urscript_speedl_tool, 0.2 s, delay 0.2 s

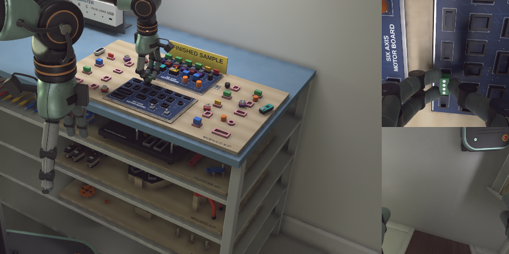R -174 516 676, 0 100 0, 13 0 99, 126, tips 0 -75 146, 12 74 147, -12 74 147. L -81 746 1390, 3 100 6, -49 7 -87, 6, tips 0 11 145, 12 -12 146, -12 -12 146. Base. Camera 1584, 4 55 83, 100 -6 0

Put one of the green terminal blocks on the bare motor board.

speedl(in_tool([0.000, 0.000, 0.000, 0.00, 0.00, 0.00]), a=5) # right
rq_move(0) # right
set_thumb([0.000, 0.000, 0.000]) # right
set_index([0.000, 0.000, 0.000]) # right
set_middle([0.000, 0.000, 0.000]) # right
speedl(in_tool([-0.012, 0.002, 0.021, 0.00, 0.00, 0.00]), a=5) # left
rq_move(255) # left
set_thumb([0.000, 0.000, 0.000]) # left
set_index([0.000, 0.000, 0.000]) # left
set_middle([0.000, 0.000, 0.000]) # left
set_base([0.000, 0.000, 0.00])
